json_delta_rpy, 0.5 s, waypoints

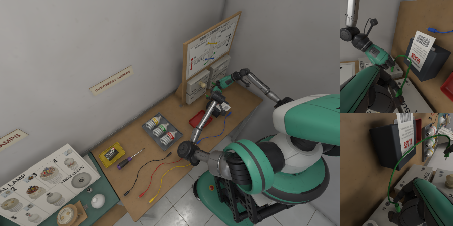R 670 -112 96, 72 7 -69, -36 89 -29, 10, tips 15 29 125, 15 65 126, 6 43 74, -10 40 66, -21 39 59. L 536 54 176, 59 29 -75, -29 95 13, 1, tips 16 -35 124, 16 -57 126, 7 -45 62, -10 -43 56, -22 -42 51. Base. Camera -44 505 1053, 53 -15 -84, -34 -94 -4

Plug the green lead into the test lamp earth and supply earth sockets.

{"right": {"position": {"x": -38.5, "y": -11.6, "z": 19.1}, "rotation": {"roll": 0.6, "pitch": -0.7, "yaw": -1.9}, "grip": 0.15, "thumb": {"thumb_x": 0.1, "thumb_y": -3.2, "thumb_z": 0.0}, "index": {"index_x": 0.5, "index_y": 2.7, "index_z": 0.4}, "middle": {"middle_x": 0.4, "middle_y": 0.2, "middle_z": -0.8}, "ring": {"ring_x": -0.1, "ring_y": 0.1, "ring_z": -0.5}, "little": {"little_x": 0.6, "little_y": -0.3, "little_z": 0.1}}, "left": {"position": {"x": 3.0, "y": 0.3, "z": -2.5}, "rotation": {"roll": 0.0, "pitch": 0.2, "yaw": 0.0}, "grip": 0.00, "thumb": {"thumb_x": 0.8, "thumb_y": -14.8, "thumb_z": -4.8}, "index": {"index_x": 2.4, "index_y": 15.9, "index_z": -6.0}, "ring": {"ring_x": -0.1, "ring_y": -0.2, "ring_z": -0.1}, "little": {"little_x": 0.4, "little_y": 0.0, "little_z": -0.1}}, "base": {"forward": 0.3, "left": 0.1, "turn_left": 0.1}}
